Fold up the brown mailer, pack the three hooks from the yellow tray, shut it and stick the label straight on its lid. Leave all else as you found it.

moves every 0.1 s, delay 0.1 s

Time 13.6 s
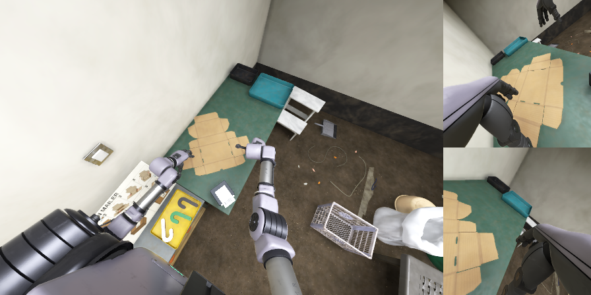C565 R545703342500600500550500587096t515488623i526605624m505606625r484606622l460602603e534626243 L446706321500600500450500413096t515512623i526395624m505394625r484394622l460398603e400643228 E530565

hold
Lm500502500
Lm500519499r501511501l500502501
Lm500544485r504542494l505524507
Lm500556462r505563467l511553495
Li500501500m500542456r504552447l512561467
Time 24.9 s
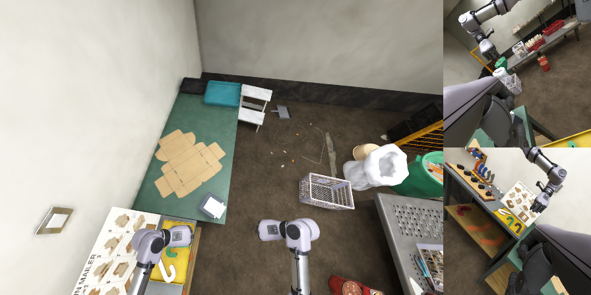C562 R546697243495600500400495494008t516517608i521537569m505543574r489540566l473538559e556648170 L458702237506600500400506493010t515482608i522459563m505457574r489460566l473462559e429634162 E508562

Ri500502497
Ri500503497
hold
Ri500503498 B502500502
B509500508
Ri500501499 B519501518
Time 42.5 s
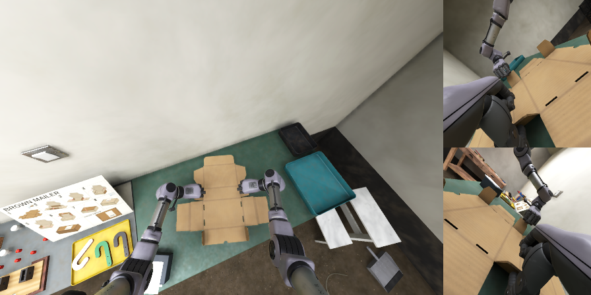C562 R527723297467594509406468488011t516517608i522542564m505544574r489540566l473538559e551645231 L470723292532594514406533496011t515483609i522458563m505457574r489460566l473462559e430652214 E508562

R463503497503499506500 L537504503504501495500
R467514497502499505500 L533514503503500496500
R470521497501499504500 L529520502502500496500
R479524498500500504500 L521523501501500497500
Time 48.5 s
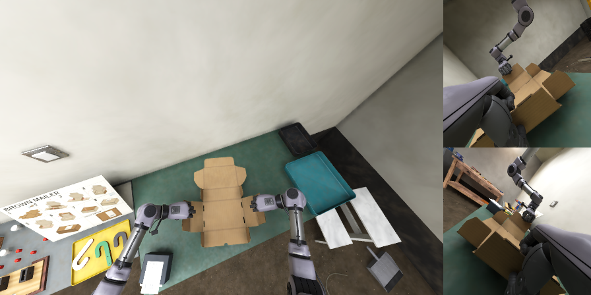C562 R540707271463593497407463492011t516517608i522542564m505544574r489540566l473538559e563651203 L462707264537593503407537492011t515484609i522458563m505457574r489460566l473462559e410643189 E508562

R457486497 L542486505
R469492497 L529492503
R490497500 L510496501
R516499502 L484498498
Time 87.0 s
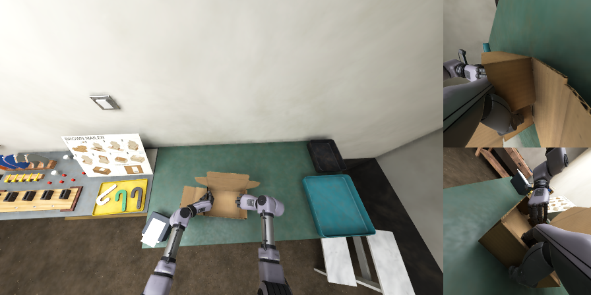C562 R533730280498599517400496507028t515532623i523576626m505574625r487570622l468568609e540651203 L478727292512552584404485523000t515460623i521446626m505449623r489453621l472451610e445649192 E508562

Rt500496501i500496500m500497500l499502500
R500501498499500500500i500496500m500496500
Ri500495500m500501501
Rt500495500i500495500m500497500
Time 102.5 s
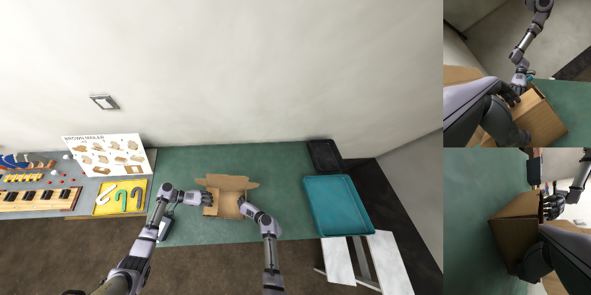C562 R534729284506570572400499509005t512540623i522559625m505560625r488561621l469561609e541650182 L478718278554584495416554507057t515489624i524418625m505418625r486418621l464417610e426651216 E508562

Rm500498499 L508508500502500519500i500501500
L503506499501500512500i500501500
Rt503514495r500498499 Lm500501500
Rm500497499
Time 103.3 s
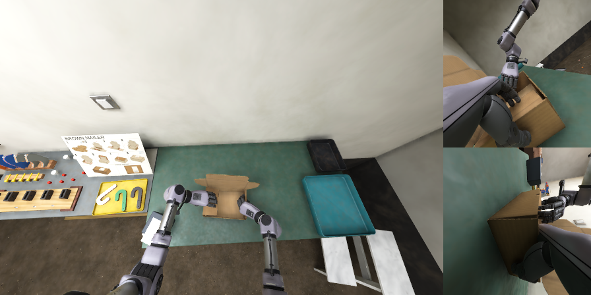C562 R534729284506570572400499509005t512540623i522560625m505560625r488561621l469561609e541650182 L480720278534594497406534508058t515489624i524418625m505416626r486418621l464417610e438652211 E508562

L499504499501500507500t500494500r500505500l501504500
Rr500498499 L500507499501500513500t500491500r501508500l502507500
L501509499501500516500t500489500r501510500l502509500
L500510500501500515500t501495500i500504500m500502500r500501500l500501500
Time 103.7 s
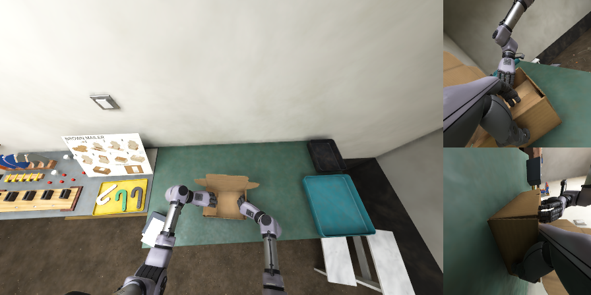C562 R534729284506570572400499509005t512540623i522560625m505560625r488561621l469561609e541650182 L480722278523597498403523508052t515485624i524418625m505417626r487423621l466423610e441652210 E508562

L499511500501500512500t501496500
L498511500501500509500t501495499i500506500m500504499r500501500l500498500
L496511499501500506500t500495499m500504499r500501500l500502500
L495509499500500504500t500495499i500505499m500504499l501503500
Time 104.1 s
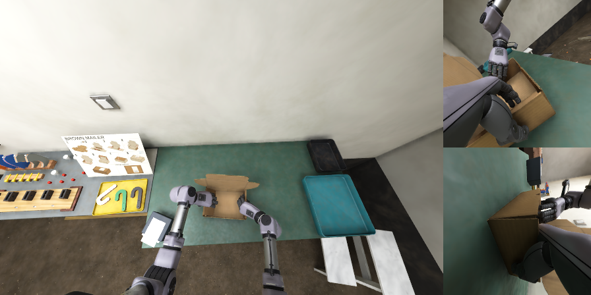C562 R534729284506570572400499509005t512540623i522560625m505561625r488561621l469561609e541650182 L479726278508600500401508508044t515480624i523422625m505420625r487425621l466423610e449652209 E508562

L496506499t500496500i500504500m500503500l501504500
Rr500499500 L498503500500500501500t500497500i500504500m500503500
Lt500497500
Lt500497500i500504500m500503500l500502500
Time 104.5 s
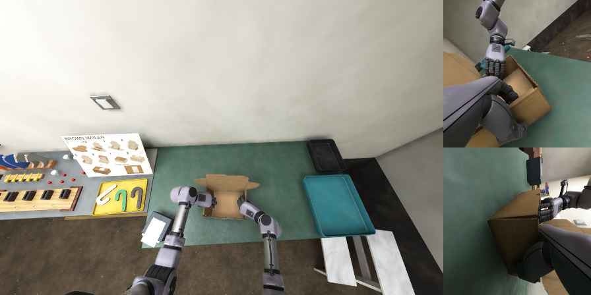C562 R534729284506570572400499509005t512540623i522560625m505561625r488561622l469561609e541650182 L478728278505600499400506508036t515475624i523425625m505424625r487425621l467427610e449652210 E508562

Rr500498499 Lt500496499i500504499l501502500
Lt500495499i500505499m500503500r500501500l501503500
Lt500494499i500506499m500503500
Lt501493499
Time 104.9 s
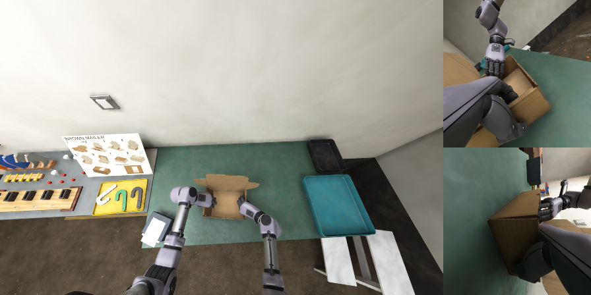C562 R534729284506570572400499509005t512540623i522560625m505561625r488561621l469561609e541650182 L477728278505600500400505508032t515474624i523427625m505426625r487426621l467430610e449652210 E508562

Rr500499500 Lt501492498i500506499m500503499r500501500
Rt503514494 Lt501490498i500506499m500503499r500501500l500501500
Lt501489497i499507499m500503499l500502500
Rr500498499 Lt501488497m500503500r500501500
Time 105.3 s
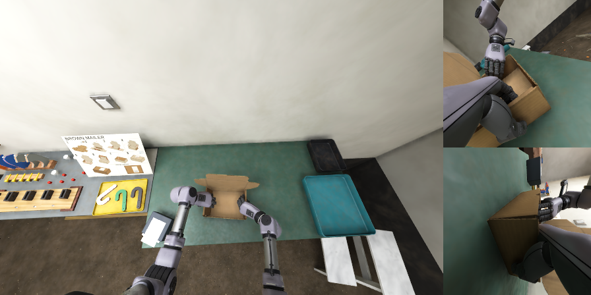C562 R534729284506570572400499509005t512540623i522560625m505561625r488561622l469561609e541650182 L477728278505600500400505508028t515472623i523429625m505429624r487427621l467431610e449652210 E508562

Lt501487497i500507499m500503500r500502500
Lt501486496i500507499m500503500l500501500
Rr500499500 Lt501484496i499507499m500503500r500502500l500502500
Lt501483495i499507498m500503499r500502500
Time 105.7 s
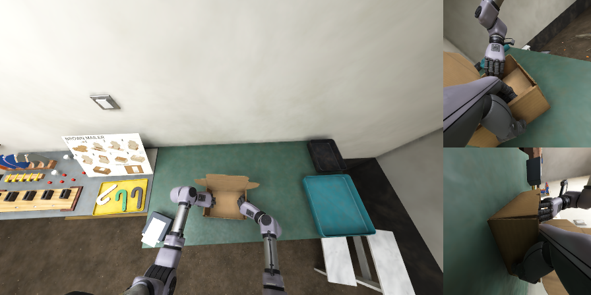C562 R534729284506570572400499509005t512540623i522560625m505560625r488561621l469561609e541650182 L477728278505600500400505508023t515470623i522432625m505432625r487429621l468433610e449652210 E508562

Lt502482494i499508498m500504499r500502500
Rm500498499 L501499500500500498500t502481494i499509498r500502500
L499499500500500496500t502479493i499510498m500505499r500502500l500501500
L498500500500499495500r500502500
L498501500500499494500t502478492i499512497m500506498r500503500l500502500
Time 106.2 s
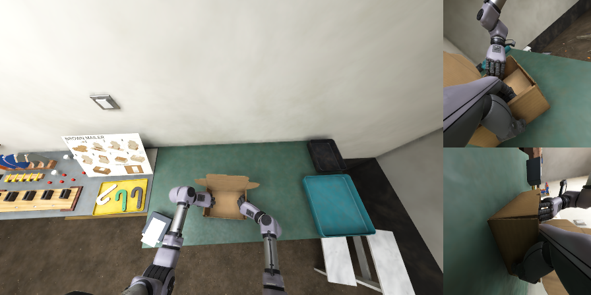C562 R534729284506570572400499509005t512540623i522560625m505561625r488561621l469561609e541650182 L477728278508600500401508508022t515469623i522432625m505432625r487431621l468435610e448652210 E508562

L498500499499500494500t502477492i499514496m500507498
L497500500499500494500t503476491m500507497r500503499l500502500
Rr500498499 L497500500499500495500t503476491i499515496m500508498r500503499l500503499
L496500500500500495500t503476490i499515495m500508497r500504499
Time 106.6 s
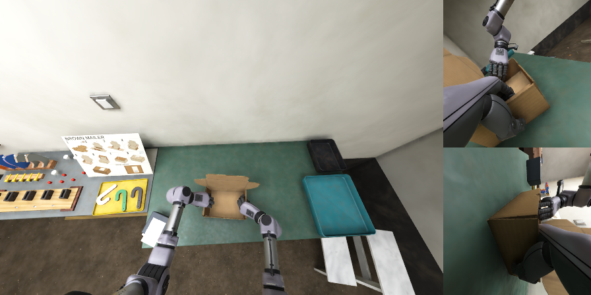C562 R534729284506570572400499509005t512540623i522560625m505561625r488561622l469561609e541650182 L476728278516599499402516507019t515467623i522433625m505432625r487433621l468435610e443652211 E508562

L496500500500499494500t503475490i499516495m500509497l500504499
Rt503514495m500497499r500499500 L496500500500499494500i499517494l500502500
L496500500499499494500t503475490l500503500
L496500500499499494500t504474489i499517494m500510496r500504499
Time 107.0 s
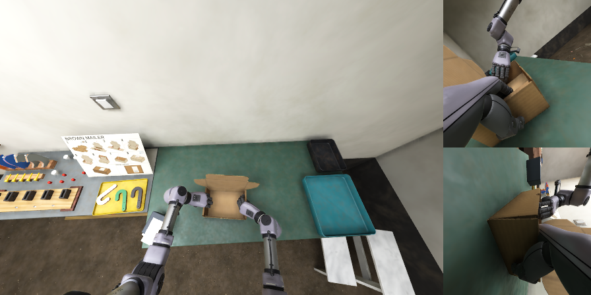C562 R534729284506570572400499509005t512540623i522560625m505561625r488561621l469561609e541650182 L475728278523597499403523507014t515464622i522435625m505435625r488434621l468435610e439652212 E508562

Rr500498499 Ll500505499
Ri500495498
L500500500t504477489i499516495m500508497r500503499l500506499
Lm500507498r500503500l500504499
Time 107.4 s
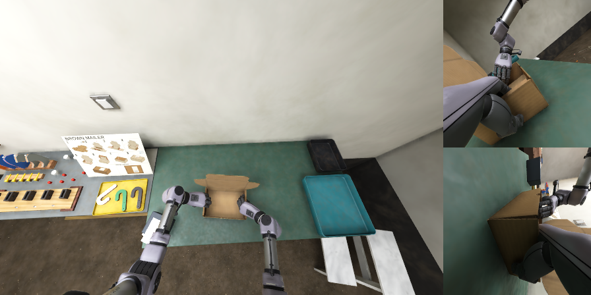C562 R534729284506570572400499509005t512540623i522560624m505561625r488561621l469561609e541650182 L474728278527596498404527507006t515460622i522439624m505439623r488437620l468436609e436652213 E508562

Rr500499500 Lt504477489l500504499
Lt504476489m500507498l499504499
Li499513495r500503499l499503500
Lt504476489l499503500
Rr500498499 Li499514495m500507497l499503500
Rt503515494 L502501500501500505500l499504499
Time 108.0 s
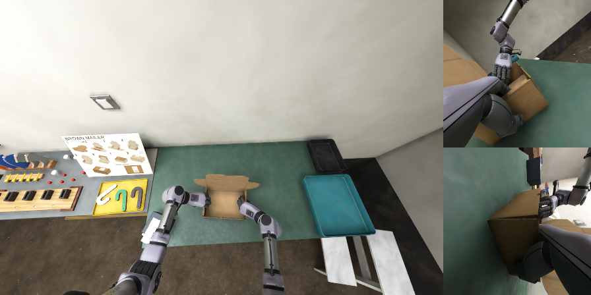C562 R534729284506570572400499509005t512540623i522560624m505561625r488561622l469561609e541650182 L474728278527596498404527507004t515459622i522441624m505440624r488439621l468437609e436652213 E508562

L503503500501500513500l499504499
Rr500499500 L504503499501499518500l499504499
L503504499501499520500r500502500l498502500
L502504499501499514500l498502500
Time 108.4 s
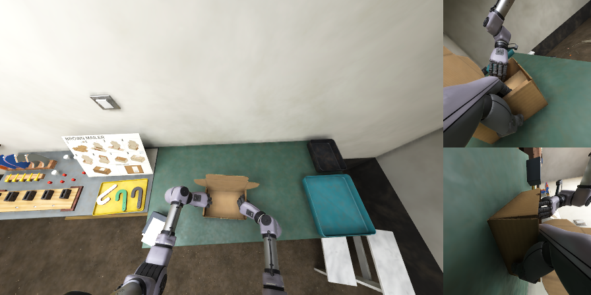C562 R534729284506570572400499509005t512540623i522560624m505561625r488561621l469561609e541650182 L474729278509600499401509507004t515460622i522441624m505441624r488440620l469439608e446652210 E508562

Rr500498499 Ll498501500
L500504500500500502500
hold
hold
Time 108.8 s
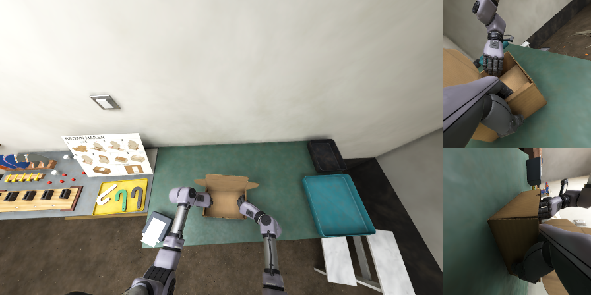C562 R534729284506570572400499509005t512540623i522560624m505561625r488561621l469561609e541650182 L474729278501600500400501506004t515460622i521441624m505441623r488440621l469439609e449652209 E508562

Rr500499500 L499503500t504478490i499511496m500505498r500502500l500499500
Lt501491496i500505498m500502499r500501500
L499502500t500501500i500499500m500499500r500499500l500499500
Rr500498499 L498502500
L498501500i500499500m500499500r500499500
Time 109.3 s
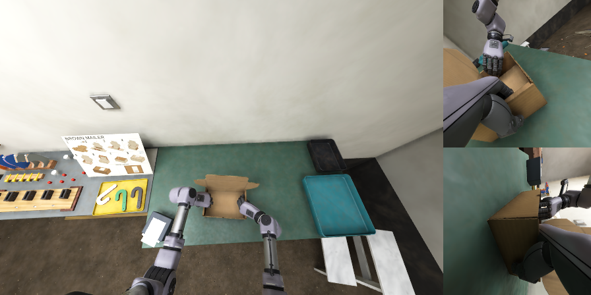C562 R534729284506570572400499509005t512540623i522560624m505561625r488562621l469561609e541650182 L474729278501600500400501506007t515461622i522440624m505440623r488439621l469439608e449652209 E508562

L498500501501500500500t500501500m500499500r500499500l500499500
L499499503507500500500i500499500r500498500
L499498506514500499500r500499500
L500497507518500498500
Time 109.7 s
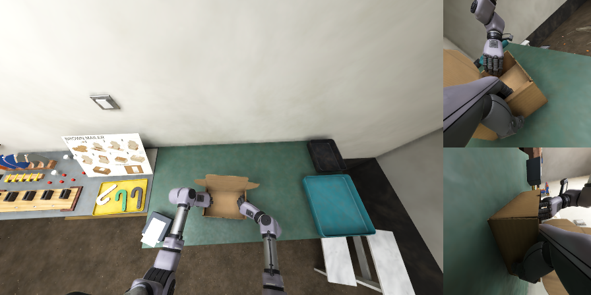C562 R534729284506570572400499509005t512540623i522560624m505561625r488561621l469561609e541650182 L474729279501600506400500506009t515462622i522438625m505438624r488438621l469438609e449652208 E508562

L500497508519500498500i500501500
L500498507519500498500r500501500
L501498506519500498500
L500499504519500498500i500501499
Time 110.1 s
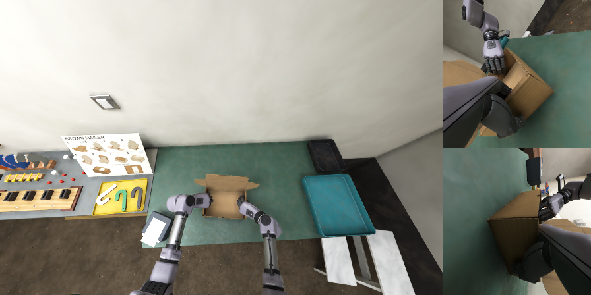C562 R534729284506570571400499509005t512540623i522560624m505561625r488561621l469561609e540650182 L474728284504595532400502507010t515463622i522438625m505438624r488438621l469438609e448651200 E508562

L501499504520500499500
L500500503519500499500
L501501504519500499500i500501500
L500502503519500499500
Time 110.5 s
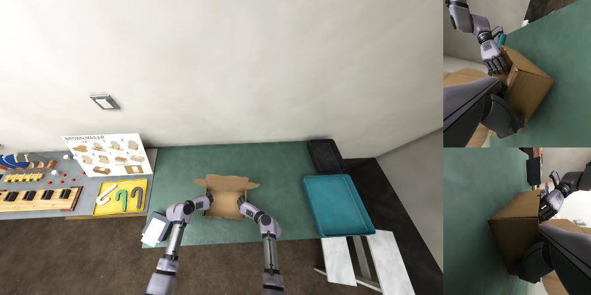C562 R534729284506570572400499509005t512540623i522560624m505561625r488561621l469561609e541650182 L475727286505583556400502507010t515463622i522439624m505438624r488438621l469438609e447649193 E508562

L500503502518500499500m500501500
L499503500511500499500
Lm500502500
hold
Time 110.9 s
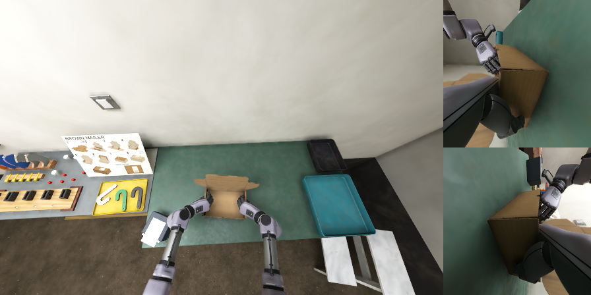C562 R534729284506570571400499509005t512540623i522560624m505561625r488561621l469561609e541650182 L475727288506570571400501507010t515463622i522439624m505438624r488438621l469438609e444649189 E508562

L500500500
Lt500504502i500497501m500497501r500500501l500499501
Lt500501502r500504501l501502501
L500501500
Lt500497500m500499501r500506500l501505500
Lt500495500m500499501r500500499l501506500
